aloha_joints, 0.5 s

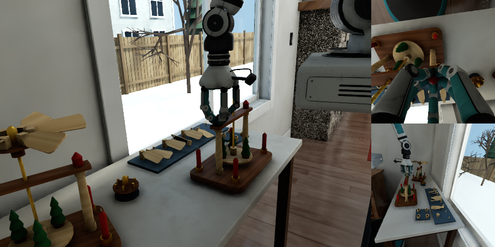R joints -10 13 143 2 23 -12, 372 58 202, 1 1 -100, 94 34 1, 13, tips 0 -13 145, 13 -4 145, 9 12 146, -8 13 145, -13 -4 145. Torso joints 744. Base. Camera 116 718 423, 46 -83 -31, -88 -47 -5
[-0.170, 0.225, 2.499, 0.030, 0.410, -0.207, 0.08, 0.000, -0.013, 0.145, 0.013, -0.004, 0.145, 0.009, 0.012, 0.146, -0.008, 0.013, 0.145, -0.013, -0.004, 0.145, 0.744, 0.000, 0.000, 0.000]

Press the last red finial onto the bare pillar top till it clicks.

[-0.173, 0.194, 2.506, 0.027, 0.440, -0.201, 0.18, 0.000, 0.016, 0.122, -0.026, 0.009, 0.109, -0.015, -0.022, 0.109, 0.014, -0.019, 0.110, 0.025, 0.008, 0.109, 0.743, 0.000, 0.000, 0.000]
